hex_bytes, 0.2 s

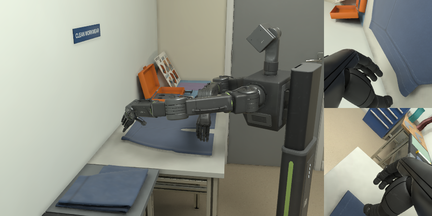R 195 619 1460, -1 100 -5, -18 -5 -98, 36, tips 12 15 104, 18 64 106, 3 63 105, -10 65 102, -23 66 92. L -204 639 1651, -52 84 15, -18 7 -98, 36, tips 13 -15 104, 18 -63 106, 3 -64 105, -10 -64 102, -23 -66 92. Base. Camera 706, -1 31 95, 100 2 0

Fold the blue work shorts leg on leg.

7FF80783B8008008008DA80080080080080080080080080080080080080080080081380A8248008008008E4800800800800800800800800800800800800800800800800800800
